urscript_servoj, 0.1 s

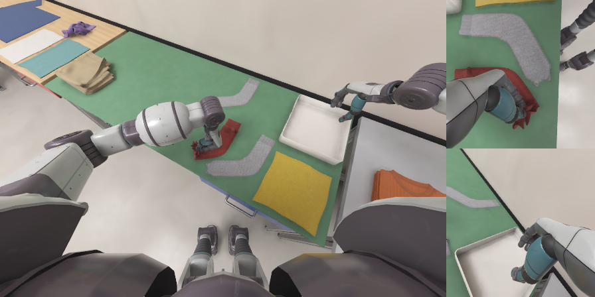R joints 22 94 -31 122 56 -42 47, 535 -481 1026, 1 0 -100, 100 1 1, 55, tips 21 20 153, 30 96 155, 6 96 154. L joints 56 34 -74 113 51 -100 -12, 452 110 845, -8 70 -71, -8 71 70, 0, tips 20 -46 154, 28 -64 155, 5 -62 153. Torso joints 554. Base. Head 0 63. Camera 110 0 1514, 45 0 -89, 0 -100 0
servoj([0.3816, 1.6484, -0.5384, 2.1284, 0.9699, -0.7284, 0.8198]) # right
rq_move(136) # right
set_thumb([0.021, 0.020, 0.153]) # right
set_index([0.030, 0.096, 0.155]) # right
set_middle([0.006, 0.096, 0.154]) # right
servoj([0.9727, 0.5984, -1.2957, 1.9646, 0.8954, -1.7498, -0.2071]) # left
rq_move(255) # left
set_thumb([0.020, -0.046, 0.154]) # left
set_index([0.028, -0.064, 0.155]) # left
set_middle([0.005, -0.062, 0.153]) # left
set_torso([0.554])
set_base([0.000, 0.000, 0.0000])
set_head([0.0008, 1.0986])

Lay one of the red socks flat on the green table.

servoj([0.3814, 1.6498, -0.5397, 2.1294, 0.9688, -0.7257, 0.8221]) # right
rq_move(135) # right
set_middle([0.006, 0.097, 0.154]) # right
servoj([0.9811, 0.5650, -1.3191, 1.9362, 0.8795, -1.7911, -0.1918]) # left
rq_move(254) # left
set_thumb([0.025, -0.083, 0.138]) # left
set_index([0.029, -0.040, 0.144]) # left
set_middle([0.006, -0.053, 0.149]) # left
set_base([0.000, 0.000, -0.0002])
